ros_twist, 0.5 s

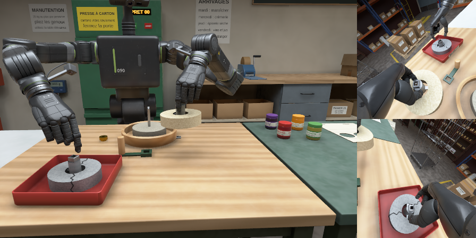R 648 -104 106, -11 13 -99, 76 65 0, 30, tips 15 16 124, 15 78 126, 6 44 74, -10 41 66, -21 39 60. L 524 193 166, -7 -15 -99, -91 42 0, 11, tips 15 -29 124, 15 -65 125, 6 -45 63, -10 -43 56, -22 -42 51. Camera 1224 105 326, -96 11 -27, 11 99 0

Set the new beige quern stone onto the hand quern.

right_twist: {linear: {x: 0.000, y: 0.000, z: 0.000}, angular: {x: 0.00, y: 0.00, z: 0.00}}
right_gripper: {position: 0.030}
right_thumb: {thumb_x: 0.000, thumb_y: 0.000, thumb_z: 0.000}
right_index: {index_x: 0.000, index_y: 0.000, index_z: 0.000}
right_middle: {middle_x: 0.000, middle_y: 0.000, middle_z: 0.000}
right_ring: {ring_x: 0.000, ring_y: 0.000, ring_z: 0.000}
right_little: {little_x: 0.000, little_y: 0.000, little_z: 0.000}
left_twist: {linear: {x: -0.189, y: -0.107, z: 0.055}, angular: {x: 0.00, y: 0.00, z: -0.73}}
left_gripper: {position: 0.000}
left_thumb: {thumb_x: 0.000, thumb_y: 0.000, thumb_z: 0.000}
left_index: {index_x: 0.000, index_y: 0.000, index_z: 0.000}
left_middle: {middle_x: 0.000, middle_y: 0.000, middle_z: 0.000}
left_ring: {ring_x: 0.000, ring_y: 0.000, ring_z: 0.000}
left_little: {little_x: 0.000, little_y: 0.000, little_z: 0.000}
